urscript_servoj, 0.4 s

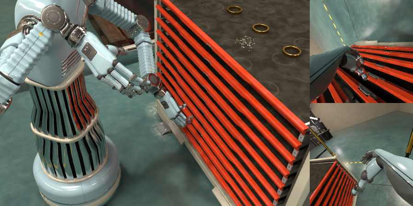R joints 41 83 14 130 71 -90 119, 520 -264 1141, 43 71 -56, 73 -63 -24, 108, tips 16 23 126, 25 155 127, 7 155 127, -11 156 122, -28 156 103. L joints 41 43 -72 91 -7 -57 -8, 557 200 579, 53 78 -32, -50 60 63, 50, tips 16 -57 128, 25 -122 128, 6 -124 127, -11 -123 122, -27 -126 106. Torso joints 293. Camera 862 -970 1700, -28 70 -66, 93 36 -1
servoj([0.7210, 1.4538, 0.2473, 2.2644, 1.2398, -1.5702, 2.0706]) # right
rq_move(0) # right
set_thumb([0.016, 0.023, 0.126]) # right
set_index([0.025, 0.155, 0.127]) # right
set_middle([0.007, 0.155, 0.127]) # right
set_ring([-0.011, 0.156, 0.122]) # right
set_little([-0.028, 0.156, 0.103]) # right
servoj([0.7193, 0.7562, -1.2583, 1.5924, -0.1210, -0.9979, -0.1478]) # left
rq_move(137) # left
set_thumb([0.016, -0.057, 0.128]) # left
set_index([0.025, -0.122, 0.128]) # left
set_middle([0.006, -0.124, 0.127]) # left
set_ring([-0.011, -0.123, 0.122]) # left
set_little([-0.027, -0.126, 0.106]) # left
set_torso([0.293])

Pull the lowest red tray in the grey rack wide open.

servoj([0.7200, 1.4527, 0.2492, 2.2641, 1.2409, -1.5696, 2.0693]) # right
servoj([0.8671, 0.6406, -1.3675, 1.3820, 0.0914, -1.0000, -0.4279]) # left
rq_move(171) # left
set_thumb([0.016, -0.068, 0.127]) # left
set_index([0.025, -0.113, 0.127]) # left
set_middle([0.006, -0.118, 0.127]) # left
set_ring([-0.011, -0.117, 0.122]) # left
set_little([-0.027, -0.120, 0.106]) # left
